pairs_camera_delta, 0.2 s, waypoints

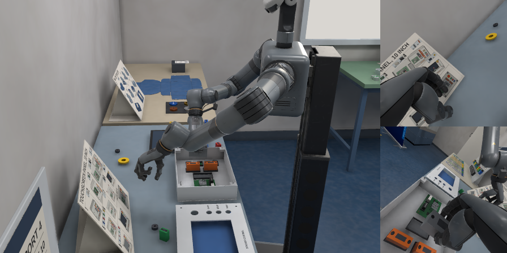R 37 91 1726, -2 91 42, -2 41 -91, 31, tips 17 22 123, 26 70 124, 6 70 124, -14 43 56. L -150 189 1503, 0 91 41, 99 6 -13, 30, tips 17 -23 123, 26 -70 125, 6 -70 125, -13 -40 67. Base. Camera 928, 1 -91 -41

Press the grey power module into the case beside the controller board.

R: position x=+19 y=+43 z=+0 rotation rx=-0.2 ry=-5.0 rz=-2.6 grip=-15 thumb thumb_x=+2 thumb_y=+14 thumb_z=-3 index index_x=-1 index_y=-7 index_z=-2 middle middle_x=+0 middle_y=-6 middle_z=-2 ring ring_x=+0 ring_y=+0 ring_z=+0 | L: position x=+0 y=+0 z=+0 thumb thumb_x=+0 thumb_y=+1 thumb_z=+0 index index_x=+0 index_y=+0 index_z=+0 ring ring_x=+0 ring_y=+0 ring_z=+0 | base forward=+0 left=+0 turn_left=+0.0
